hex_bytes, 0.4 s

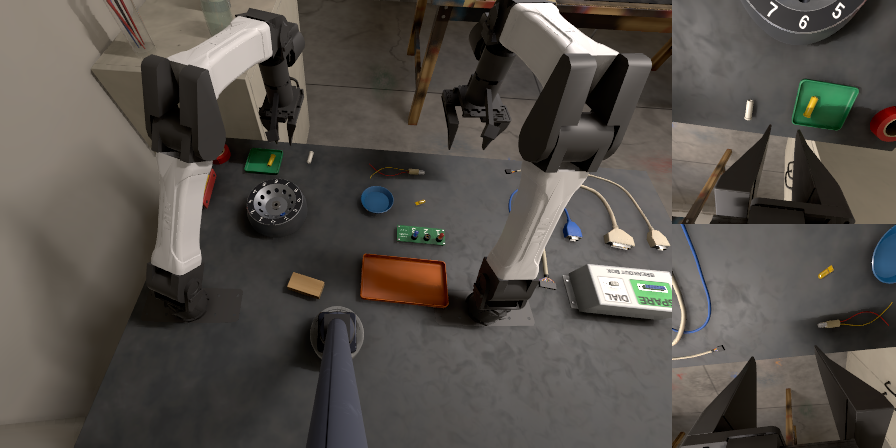R 300 508 491, 1 100 -2, -100 1 3, 75. L -131 551 547, 2 100 7, -99 1 15, 32. Camera 628, 0 87 49, 100 0 0

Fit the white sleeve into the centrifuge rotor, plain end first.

80080080080080080000075D5DB93D7F77E38A791F
